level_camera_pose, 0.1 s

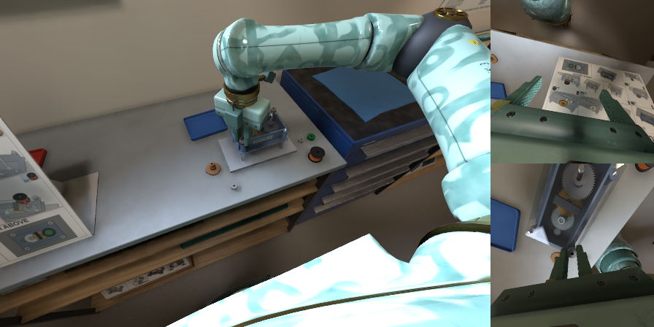R -6 351 322, 0 100 0, 88 0 -48, 17. L -422 173 88, 1 100 0, -94 1 -35, 110. Base. Head -21 55. Camera 1278, 0 82 57, 100 0 0
R498588331500600500588500452017 L394543272501600500406501465110 B500500500 E500500

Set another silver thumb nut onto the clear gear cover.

R498588330500600500552500414009
